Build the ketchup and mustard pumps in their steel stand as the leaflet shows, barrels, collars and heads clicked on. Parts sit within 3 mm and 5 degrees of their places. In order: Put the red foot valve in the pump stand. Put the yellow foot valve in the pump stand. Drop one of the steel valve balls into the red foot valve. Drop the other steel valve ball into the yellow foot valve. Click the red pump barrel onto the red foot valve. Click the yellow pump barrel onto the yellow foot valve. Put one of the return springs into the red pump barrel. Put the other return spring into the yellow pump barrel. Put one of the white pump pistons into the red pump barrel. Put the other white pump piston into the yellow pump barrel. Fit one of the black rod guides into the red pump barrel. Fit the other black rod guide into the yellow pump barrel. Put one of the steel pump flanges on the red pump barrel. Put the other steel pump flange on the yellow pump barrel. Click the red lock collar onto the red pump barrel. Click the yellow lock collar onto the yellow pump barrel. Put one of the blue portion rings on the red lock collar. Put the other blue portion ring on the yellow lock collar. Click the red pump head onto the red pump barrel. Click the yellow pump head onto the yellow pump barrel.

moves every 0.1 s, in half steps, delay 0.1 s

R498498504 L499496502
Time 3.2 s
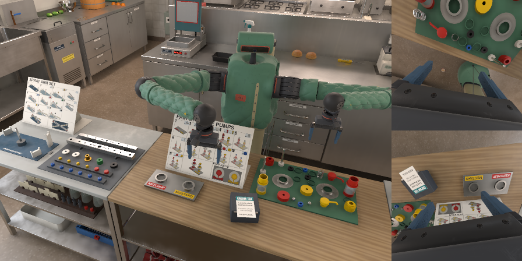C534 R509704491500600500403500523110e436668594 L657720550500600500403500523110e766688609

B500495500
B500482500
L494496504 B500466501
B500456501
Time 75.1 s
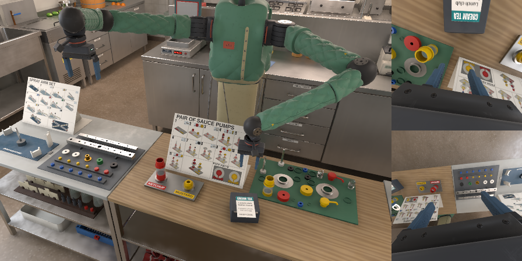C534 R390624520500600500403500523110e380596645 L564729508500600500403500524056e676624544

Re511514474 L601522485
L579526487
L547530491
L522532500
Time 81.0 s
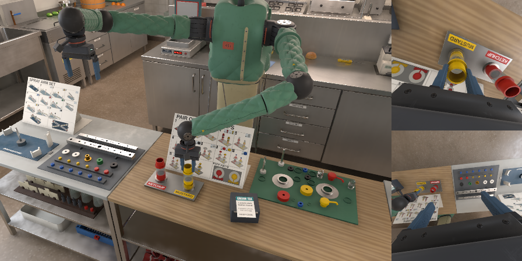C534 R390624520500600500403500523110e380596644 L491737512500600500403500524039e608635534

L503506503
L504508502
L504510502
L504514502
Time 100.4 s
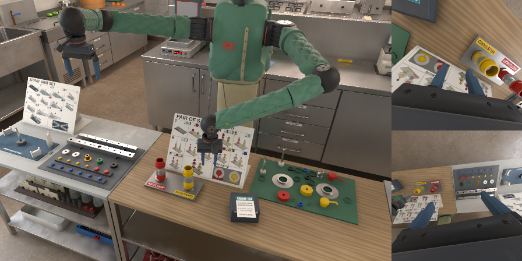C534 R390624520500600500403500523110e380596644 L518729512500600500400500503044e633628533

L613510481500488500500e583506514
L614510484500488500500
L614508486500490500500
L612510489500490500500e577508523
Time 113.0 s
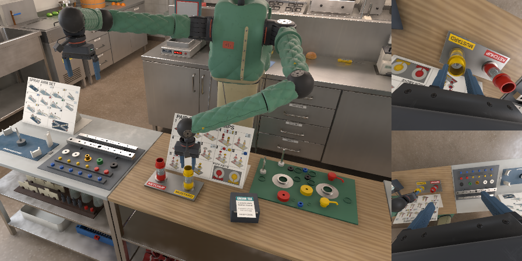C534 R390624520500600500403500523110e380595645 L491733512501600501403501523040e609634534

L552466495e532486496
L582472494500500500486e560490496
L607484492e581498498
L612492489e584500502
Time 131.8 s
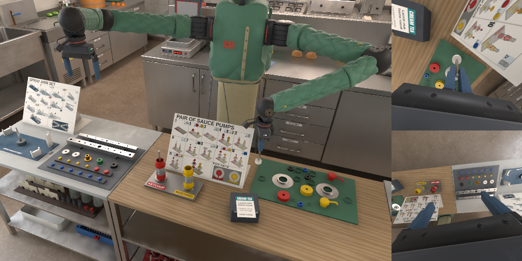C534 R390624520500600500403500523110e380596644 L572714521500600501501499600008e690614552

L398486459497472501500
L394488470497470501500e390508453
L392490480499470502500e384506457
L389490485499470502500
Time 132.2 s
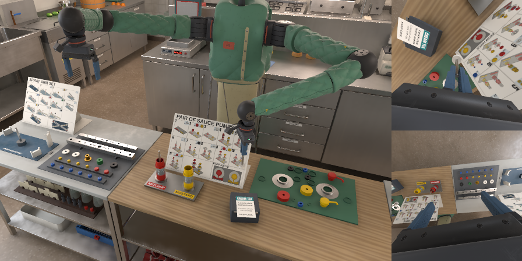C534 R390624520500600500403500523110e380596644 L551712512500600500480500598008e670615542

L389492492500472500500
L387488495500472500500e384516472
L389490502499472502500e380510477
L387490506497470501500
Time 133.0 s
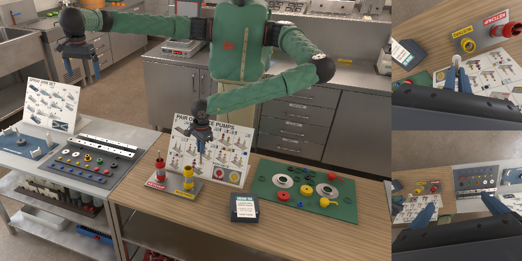C534 R390624520500600500403500523110e380596644 L503709511500600500442500582008e626617533

L438504505499484502500
L471508503499490502500
L492506503
hold
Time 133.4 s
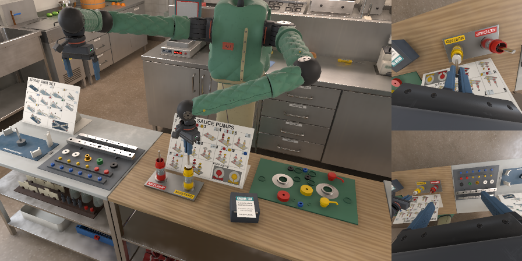C534 R390624520500600500403500523110e381596644 L491711512500600500434500575008e613619533

hold
hold
L502498501
L502500501
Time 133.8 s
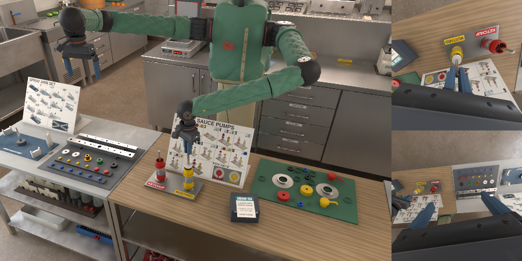C534 R390624520500600500403500523110e380596644 L491711512500600500434500575008e612619533

L502502501
L502506501
L504508502
L504508502
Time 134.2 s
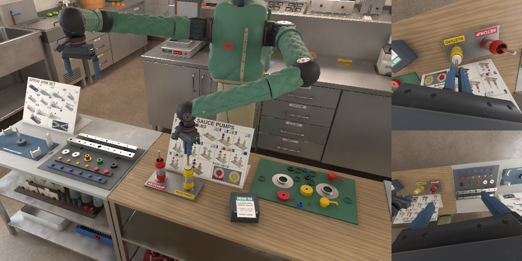C534 R390624520500600500403500523110e380597644 L491713512500600500434500575008e612620533

L504506502
hold
hold
hold
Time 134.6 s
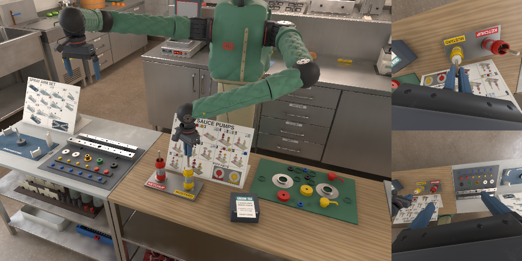C534 R390624520500600500403500523110e380597644 L491714512500600500434500575008e612622533

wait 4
L503510503e484516502
L503524503e480522503
L504536502e475530503
L502538501
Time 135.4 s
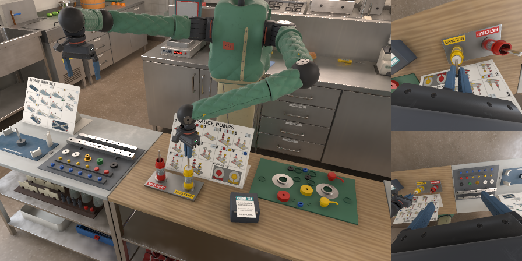C534 R390624520500600500403500523110e380596644 L491717512500600500434500575008e611622533

L501534503
L503522503500500500513
L504510502
hold
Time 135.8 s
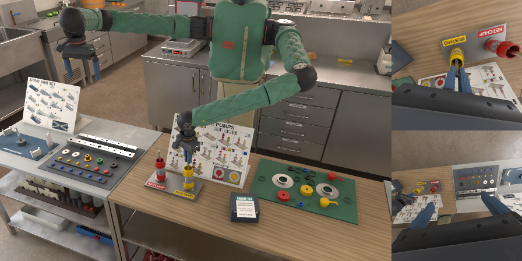C534 R390624520500600500403500523110e380595645 L491724512500600501434500575008e610626533

hold
hold
hold
hold
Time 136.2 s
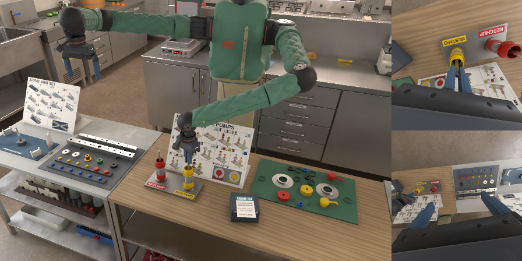C534 R390624520500600500403500523110e380595645 L492725512500600501434500575017e610627533

L501498503
hold
hold
hold
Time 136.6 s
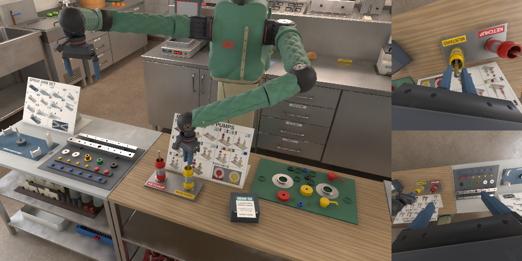C534 R390624520500600500403500523110e380595645 L491725512500600501434500575021e610627533

L504478502
L506460500
L519442501499498502500
L536436502500496500500e527474498
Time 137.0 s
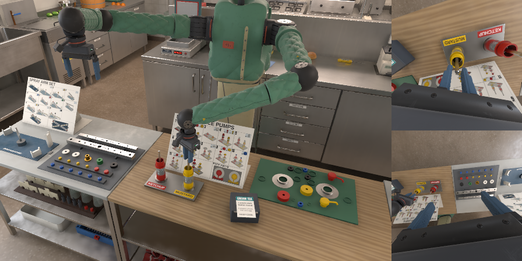C534 R390624520500600500403500523110e380595645 L492720512500600500434500575021e611625533

L564448498500492500500e546478497
L586472496500490500524e565486498
L604498493500490500500e577502501
L606514493500490500500e575510502
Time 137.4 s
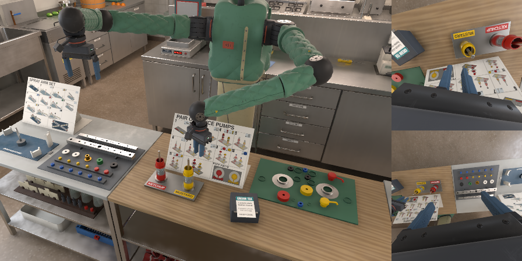C534 R390624520500600500403500523110e380596644 L506712511500600500429500571034e624618533

L610528495500488500500e581516507
L609528497500488500500
L607526498500488500500
L607528498502488501500e574520515
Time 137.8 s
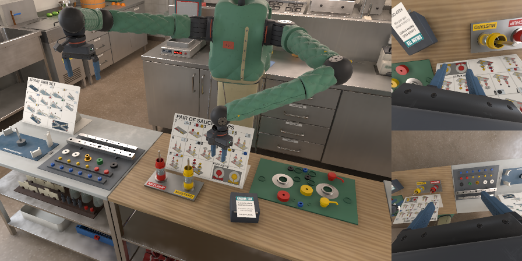C534 R390624520500600500403500523110e380596645 L528717510500600500424500565045e644619535

L608528499501488498500e577514518
L608526501501488498500e570516520
L607528502500488500500e575516524
L607528502500488500500e573516527
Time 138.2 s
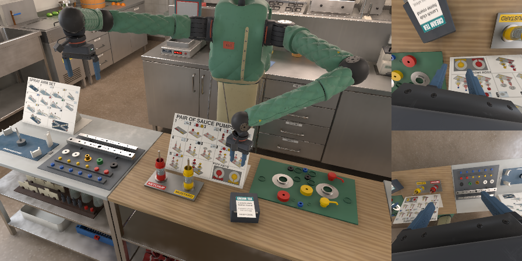C534 R390624520500600500403500523110e380596645 L550724509500600500418500558045e662621539

Re509504478 L607530507500488500500e570520529
L608528509500486500500e571516533
Re510512476 L606530515500488500500e570520535
L605524517500488500500e569510537
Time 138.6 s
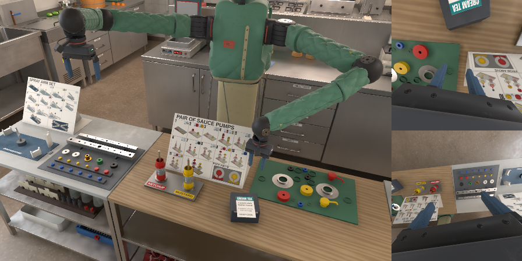C534 R390624520500600500403500523110e380595645 L572730511500600500413499550045e681623547

L609532525501488498500e570520541
L602524526500488500500e565510542
L602528531500488500500
L602530531500488500500
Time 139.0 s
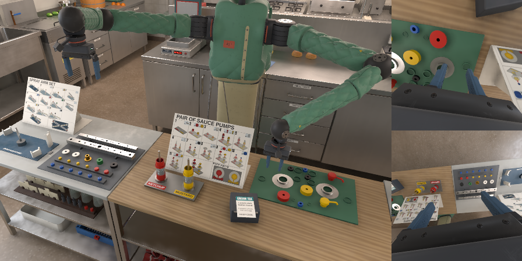C534 R390624520500600500403500523110e380595645 L594737516499600500409500542045e698624557

L605526529500488500500
L604528531500488500500e559510552
L605530534500488500500e554508552
L601528532500488500500e552508553
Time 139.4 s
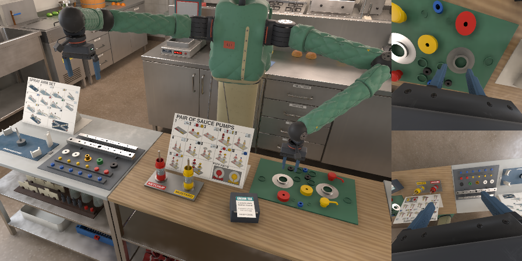C534 R390624520500600500403500523110e380596644 L615743522499600500406500534045e714626570

L600532534500488500500e551508555
L597532533501488498500
L586540528501490498500
L566544523500494500500
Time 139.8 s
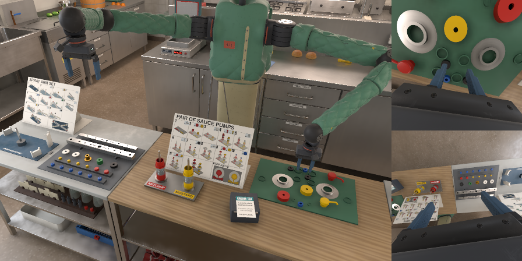C534 R390624520500600500403500523110e380596644 L636750529500600500403500526045e727627584

L539540516500496500500
L517528507
L502514501
hold
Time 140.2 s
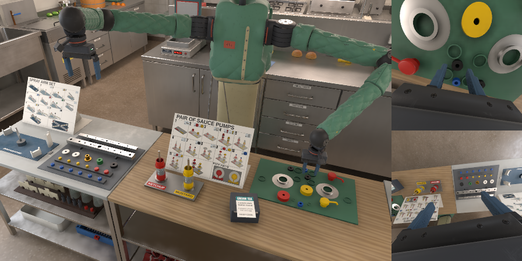C534 R391624520500600500403500523110e380596644 L643758531500600500403500524045e730630588

L499496502
hold
hold
hold
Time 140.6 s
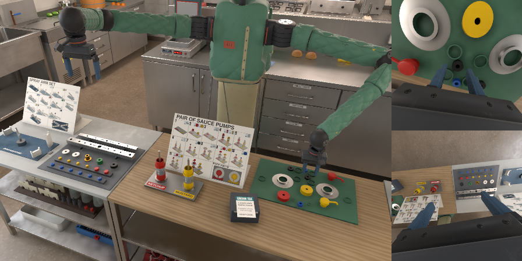C534 R390624520500600500403500523110e380596644 L643758531500600500403500524045e730630588

L497498501
hold
L497498501
hold
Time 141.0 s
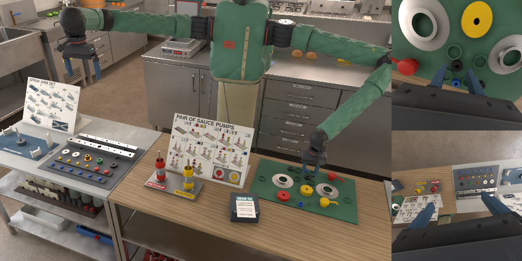C534 R390624520500600500403500523110e380596644 L643758531500600500403500524045e730630588

hold
hold
L501510503
L499524502
L499528502
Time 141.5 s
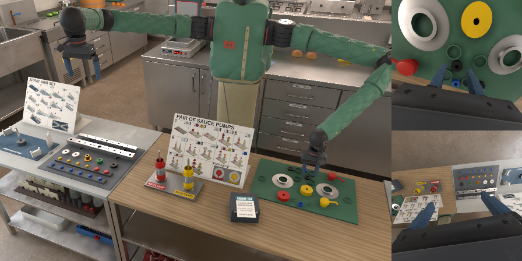C534 R390624520500600500403500523110e380596644 L643759531500600500403500524045e729630588

L501522503
L501510503
hold
hold
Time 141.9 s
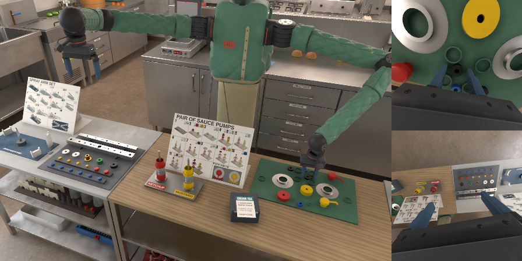C534 R390624520500600500403500523110e380596644 L643764531500600500403500524045e728632586

L501498503500500500473
hold
L499498502
hold
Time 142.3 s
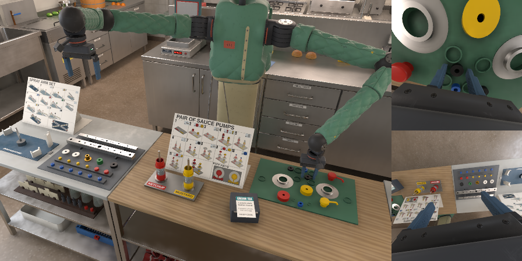C534 R390624520500600500403500523110e380596644 L643764531500600500403500524035e728633586

hold
hold
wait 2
L501478503e495488491
L501456503
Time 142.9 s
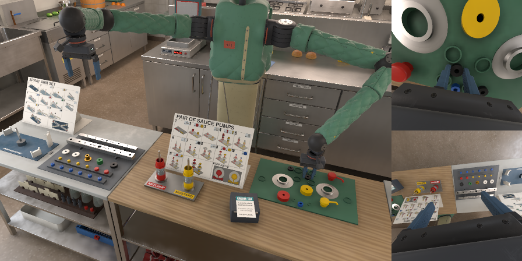C534 R390624520500600500403500523110e380596644 L642764531500600500403500524029e728633586

L500426500
L499404502
L496388500
L488386502e513472516
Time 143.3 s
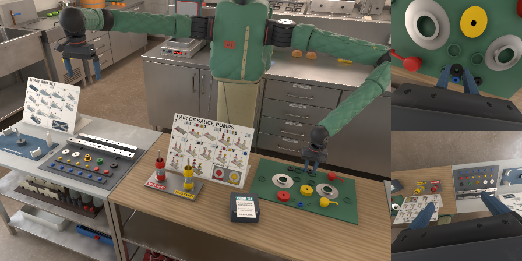C534 R390624520500600500403500523110e380596644 L642751531500600500403500524029e732627591

L472392499e498470495
L450404495
L424426491
L407448490
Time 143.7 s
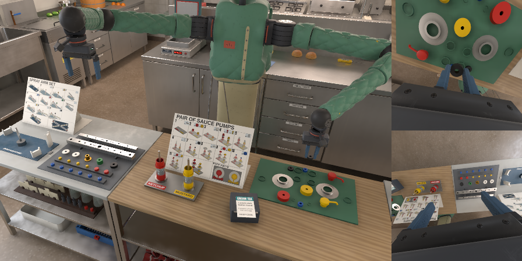C534 R390623520500600500403500523110e380596644 L637729530500600500403500524029e734622593

L396470490e430492411
L390484490e418492404
L385490490e412494404
L385490492e408500407
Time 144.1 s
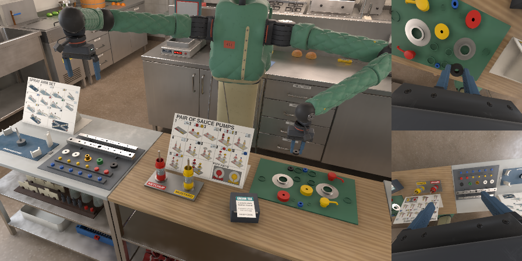C534 R390624519500600500403500523110e380596644 L616721527500600501403500524029e722619578

L384490494e406502412
L388490494e403504420
L390492494e399504424
L387492495e396504427
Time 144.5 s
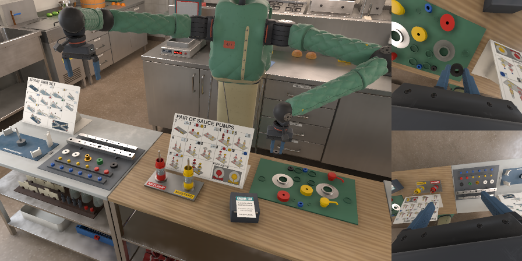C534 R390624520500600500403500523110e380596644 L592720525500600501403500523029e704619561

L389492498e395506434
L389492498e393508439
L390492499e391510445
L389490498
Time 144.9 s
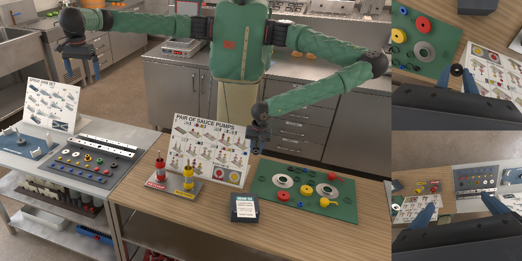C534 R390624520500600500403500523110e380596644 L567719524500600501403500524029e683619548

L387490502
L386492504e387516460
L389492502e382508465
L391490503
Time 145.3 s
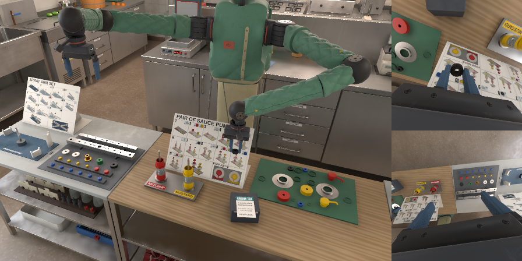C534 R390624520500600500403500523110e380596644 L543718524500600501403500524029e662620539

L390492505
L387490506e385518481
L387490506e379512485
L387490506e376514491
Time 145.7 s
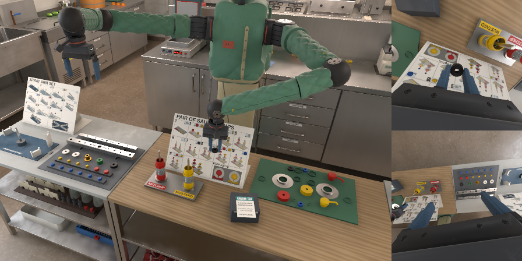C534 R390624520500600500403500523110e380595645 L519716524500600501403500524029e640621534

L389492507e379518496
L387490506
L387492506497500501500
L390488505e381520512
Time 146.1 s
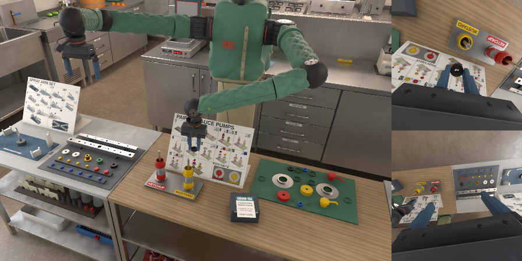C534 R390624520500600500403500523110e380596644 L495716525501600501403500524029e616623533

L390492505e378518518
L389492507e376522523
L397496508e385528527
L412500505e396526529
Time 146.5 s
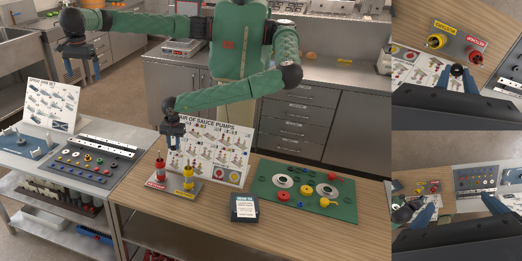C534 R390624520500600500403500523110e380596644 L471714526501600500403501524029e593625536

L440508504
L471508501
L494504500
hold
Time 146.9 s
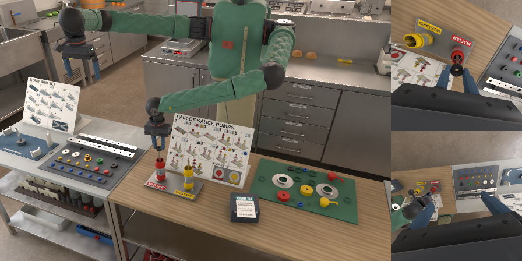C534 R390624520500600500403500523110e380595644 L457716526501600500403501523029e580627539

hold
hold
L501498503
hold
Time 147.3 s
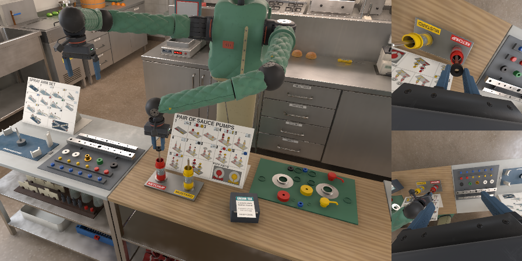C534 R390624520500600500403500523110e380595644 L457716526500600500403500524029e579627539

hold
L506496502
hold
hold
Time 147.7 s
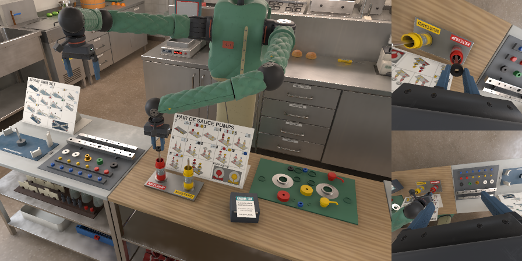C534 R390624520500600500403500523110e380595644 L457716526500600500403500524029e579628539

hold
hold
L502500501
L504502502502500501500
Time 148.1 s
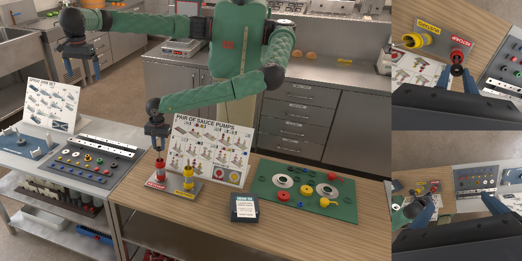C534 R390624520500600500403500523110e380595644 L457716526500600500403500524029e580627539

L504504502
L504506502
L501506503
L501508503
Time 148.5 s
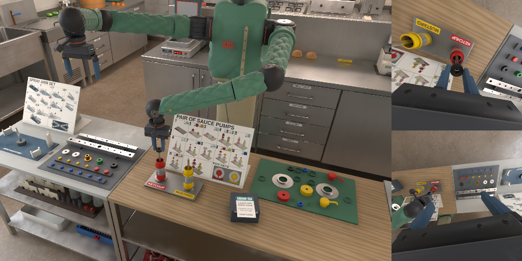C534 R390624520500600500403500523110e380595644 L457718526500600501403500524029e580629539

L504506502
L504502502
hold
hold
hold
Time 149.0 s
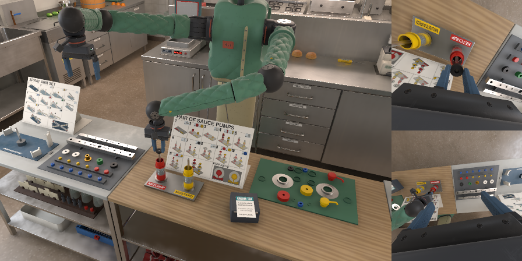C534 R390624520500600500403500523110e380595644 L457720526500600501403500524029e579630540

hold
L504494502
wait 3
L503508503
L503522503
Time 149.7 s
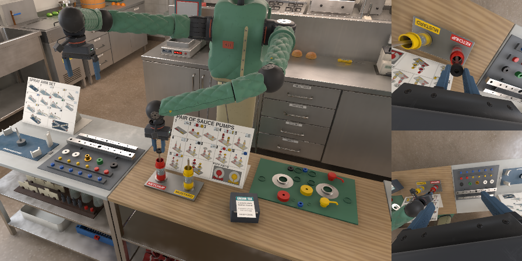C534 R390624520500600500403500523110e380595644 L457719526500600501403500524029e580630540

L501534503
L502534501e476530512
L502536501
L502532501
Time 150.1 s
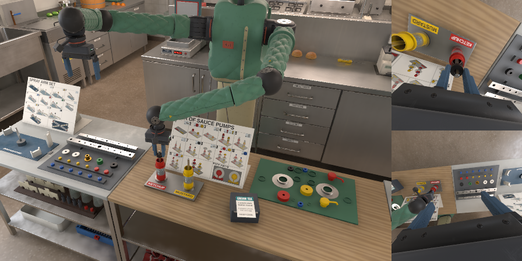C534 R390624520500600500403500523110e380595644 L457727526500600501403500524029e579634540

L504526502
L504516502
L501508503
hold
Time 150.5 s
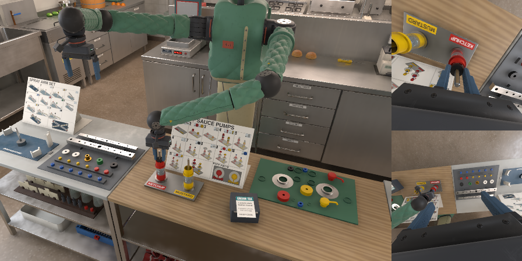C534 R390624520500600500403500523110e380595644 L457732526500600501403500523029e578637541

hold
hold
L504496502500500500513
hold
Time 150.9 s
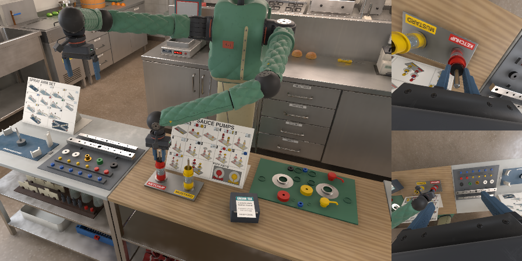C534 R390624520500600500403500523110e380595644 L457733526500600501403500524029e578638541

hold
hold
hold
hold
L501478503
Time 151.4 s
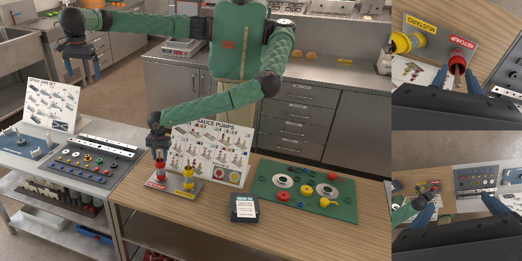C534 R390624520500600500403500523110e380595644 L457733526500600501403500524042e578637541

L503456503
L506426500e494468498
L516408498500498500500e507456494
L533402494500494500500e522454489
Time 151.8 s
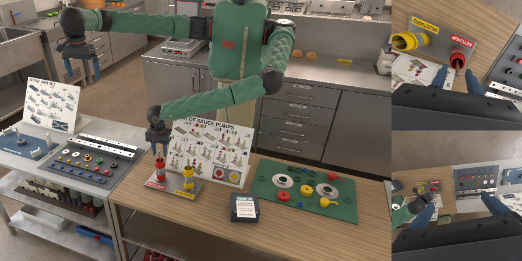C534 R390624520500600500403500523110e380595644 L457723526500600500403500523042e579633540

L558416491500490500504e547462485
L581448486500488500500e563478482
L597476479500484500500e574496483
L609500477500482500500e584502484
